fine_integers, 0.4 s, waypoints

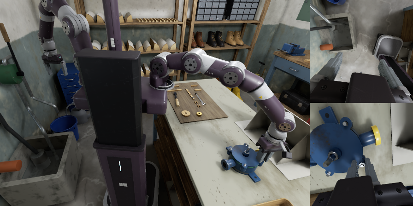R -179 -679 81, -1 0 -100, 23 -97 0, 21. L 237 498 263, 0 0 -100, 0 -100 0, 94. Base. Camera -704 -206 716, 82 6 -56, 8 -100 2
-17882,-67879,8088,-31176,-3652,154,2090,23718,49766,26343,31412,0,-1,9400,0,0,0

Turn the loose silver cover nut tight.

-17846,-67878,8142,-31290,-2789,150,2090,23738,49764,26341,31403,0,-26,9400,8,2,0
